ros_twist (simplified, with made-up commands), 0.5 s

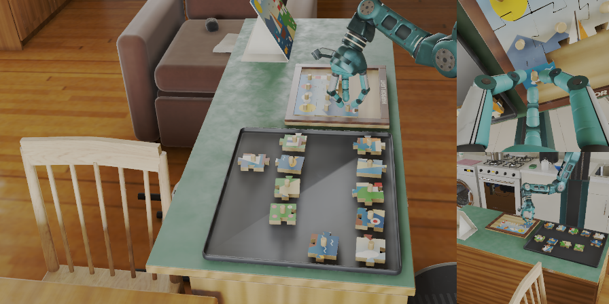R 364 -294 57, 0 0 -100, -88 -47 0, 23, tips 0 -20 152, 17 10 152, -17 10 153. Base. Camera 618 1096 879, 5 -82 -57, -100 0 -7

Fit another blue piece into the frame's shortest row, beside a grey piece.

twist: {linear: {x: 0.235, y: 0.106, z: 0.018}, angular: {x: -0.04, y: 0.02, z: -0.20}}
gripper: {position: 0.022}
thumb: {thumb_x: 0.000, thumb_y: 0.000, thumb_z: 0.000}
index: {index_x: 0.000, index_y: 0.000, index_z: 0.000}
middle: {middle_x: 0.000, middle_y: 0.000, middle_z: 0.000}
cmd_vel: {linear: {x: 0.000, y: 0.000}, angular: {z: 0.000}}
